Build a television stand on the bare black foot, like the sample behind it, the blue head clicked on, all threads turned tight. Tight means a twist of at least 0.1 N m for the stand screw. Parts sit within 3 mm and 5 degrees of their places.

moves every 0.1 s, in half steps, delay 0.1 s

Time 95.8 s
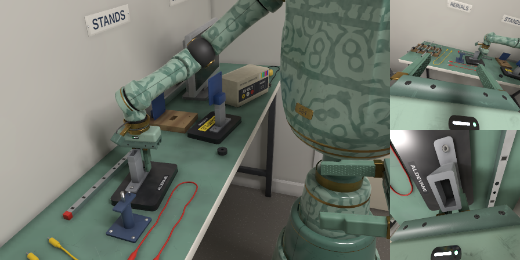C529 R451637446500600499401500511014e495571503 L535578342406512531531502595110e657560342

R499498498500432500500
R498500501498482501487
R500500500500542500500
R501500502500590500500
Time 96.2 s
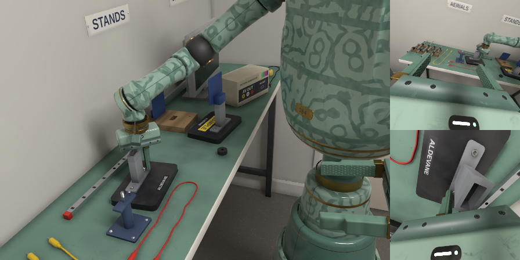C529 R451637446500600499407500463010e494570503 L535578342406512531531502595110e657560342

R503500501500610500500
R503500501500614500500
R503500501500614500500
R503500501500606500500
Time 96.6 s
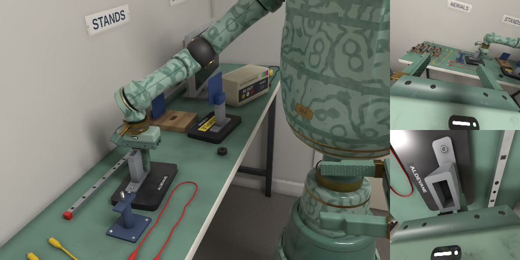C529 R451637446500600499406500534010e495571503 L535578342406512531531502595110e657560342

R502500499500566500500
R502500499500516500510
R503500501500458500504
R501500502500412500500
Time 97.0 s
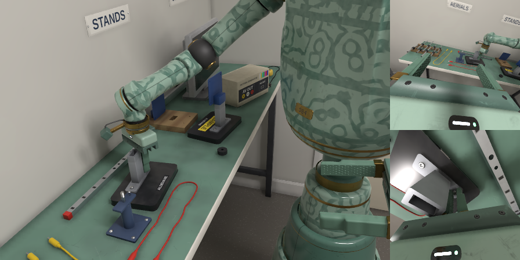C529 R451637446500600499433500574010e496572502 L535578342406512531531502595110e657560342

R498498501500390500500
R496498500500388500500
R498500501500386500500
R498500501500394500500
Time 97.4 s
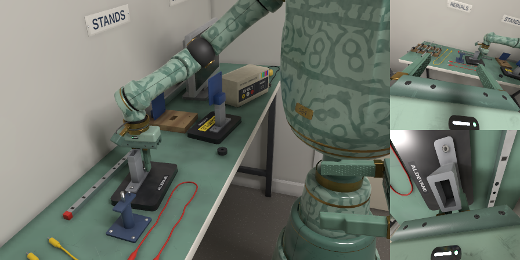C529 R451637446500600499401501511014e495571503 L535578342406512531531502595110e657560342

R500498500500434500500
R500498500500482500486
R500500500500542500500
R501500502500588500500
